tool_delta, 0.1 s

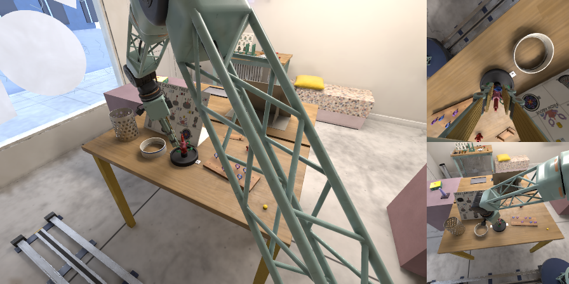R -190 530 734, 23 97 10, -31 -2 95, 27. Base. Camera 651, 0 59 80, 100 0 0

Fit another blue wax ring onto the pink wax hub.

R502500491500500500509 B500500500
